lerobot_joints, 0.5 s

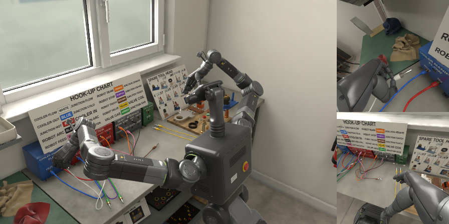R joints 143 72 -88 101 -58 95 -121, 397 -281 331, -27 55 -79, 94 -3 -34, 96, tips 15 -12 123, 21 106 124, 4 106 125, -13 107 122, -28 104 102. L joints 131 51 -121 87 -108 93 -58, 587 435 129, 19 -1 -98, -5 -100 0, 0, tips 17 -38 106, 19 -53 109, 6 -45 62, -10 -43 56, -22 -42 51. Torso joints 168. Base. Camera -432 937 974, 56 -68 -47, -77 -64 2
{"right_j1.pos": 143.1, "right_j2.pos": 71.6, "right_j3.pos": -87.6, "right_j4.pos": 100.9, "right_j5.pos": -58.2, "right_j6.pos": 95.4, "right_j7.pos": -121.1, "right_grip.pos": 100, "right_thumb_x.pos": 15.0, "right_thumb_y.pos": -12.1, "right_thumb_z.pos": 123.1, "right_index_x.pos": 21.1, "right_index_y.pos": 105.7, "right_index_z.pos": 124.2, "right_middle_x.pos": 4.0, "right_middle_y.pos": 106.3, "right_middle_z.pos": 125.3, "right_ring_x.pos": -12.5, "right_ring_y.pos": 106.7, "right_ring_z.pos": 121.6, "right_little_x.pos": -28.1, "right_little_y.pos": 104.4, "right_little_z.pos": 102.2, "left_j1.pos": 131.5, "left_j2.pos": 51.2, "left_j3.pos": -121.5, "left_j4.pos": 87.1, "left_j5.pos": -108.1, "left_j6.pos": 93.4, "left_j7.pos": -58.5, "left_grip.pos": 0, "left_thumb_x.pos": 17.4, "left_thumb_y.pos": -38.2, "left_thumb_z.pos": 106.3, "left_index_x.pos": 19.0, "left_index_y.pos": -53.2, "left_index_z.pos": 108.8, "left_middle_x.pos": 6.3, "left_middle_y.pos": -45.2, "left_middle_z.pos": 62.3, "left_ring_x.pos": -10.0, "left_ring_y.pos": -43.4, "left_ring_z.pos": 55.8, "left_little_x.pos": -22.0, "left_little_y.pos": -42.3, "left_little_z.pos": 50.9, "t1.pos": 168.4, "forward.pos": 0.0, "left.pos": 0.0, "turn_left.pos": 0.0}

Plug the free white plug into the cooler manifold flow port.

{"right_j1.pos": 143.2, "right_j2.pos": 71.7, "right_j3.pos": -87.6, "right_j4.pos": 101.1, "right_j5.pos": -58.1, "right_j6.pos": 95.5, "right_j7.pos": -121.0, "right_grip.pos": 100, "right_thumb_x.pos": 14.9, "right_thumb_y.pos": -12.0, "right_thumb_z.pos": 123.1, "right_index_x.pos": 21.1, "right_index_y.pos": 105.6, "right_index_z.pos": 124.3, "right_middle_x.pos": 3.9, "right_middle_y.pos": 106.3, "right_middle_z.pos": 125.3, "right_ring_x.pos": -12.6, "right_ring_y.pos": 106.7, "right_ring_z.pos": 121.6, "right_little_x.pos": -28.2, "right_little_y.pos": 104.3, "right_little_z.pos": 102.2, "left_j1.pos": 120.9, "left_j2.pos": 39.8, "left_j3.pos": -121.0, "left_j4.pos": 70.8, "left_j5.pos": -105.4, "left_j6.pos": 91.2, "left_j7.pos": -56.6, "left_grip.pos": 0, "left_thumb_x.pos": 21.4, "left_thumb_y.pos": -63.2, "left_thumb_z.pos": 88.3, "left_index_x.pos": 25.0, "left_index_y.pos": -29.2, "left_index_z.pos": 87.8, "left_middle_x.pos": 6.3, "left_middle_y.pos": -44.5, "left_middle_z.pos": 62.9, "left_ring_x.pos": -10.2, "left_ring_y.pos": -43.6, "left_ring_z.pos": 55.6, "left_little_x.pos": -21.6, "left_little_y.pos": -42.4, "left_little_z.pos": 51.0, "t1.pos": 168.4, "forward.pos": 0.0, "left.pos": 0.0, "turn_left.pos": 0.0}
